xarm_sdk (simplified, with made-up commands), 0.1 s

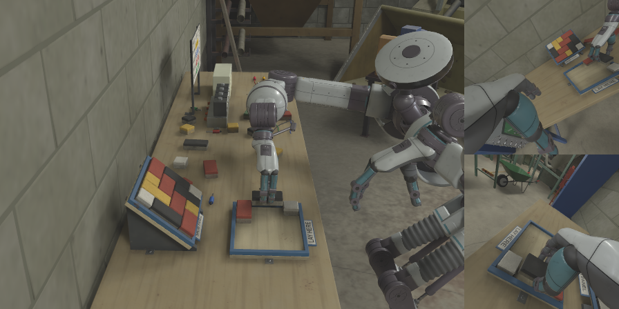R 654 227 83, 0 0 -100, 6 100 0, 43, tips 21 26 153, 29 88 155, 5 89 154. L 415 624 290, 0 0 -100, -100 0 0, 119, tips 21 14 152, 30 -130 154, 6 -130 154. Base. Camera 792 1681 914, -1 -90 -43, -100 1 0
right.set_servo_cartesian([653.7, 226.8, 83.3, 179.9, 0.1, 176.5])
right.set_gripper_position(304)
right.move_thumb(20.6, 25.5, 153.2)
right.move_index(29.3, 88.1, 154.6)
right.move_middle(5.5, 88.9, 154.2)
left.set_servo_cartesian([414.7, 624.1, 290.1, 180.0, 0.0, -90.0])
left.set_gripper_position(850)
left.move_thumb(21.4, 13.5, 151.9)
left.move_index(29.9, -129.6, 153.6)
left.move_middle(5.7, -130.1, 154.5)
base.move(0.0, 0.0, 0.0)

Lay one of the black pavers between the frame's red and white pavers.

right.set_servo_cartesian([651.6, 225.9, 80.7, 180.1, -0.1, 177.0])
right.set_gripper_position(198)
right.move_thumb(21.7, 46.7, 148.9)
right.move_index(29.1, 73.9, 151.4)
right.move_middle(5.8, 81.7, 152.1)
left.set_servo_cartesian([414.2, 623.9, 290.5, 180.0, 0.0, -90.0])
base.move(0.0, 0.1, 0.0)
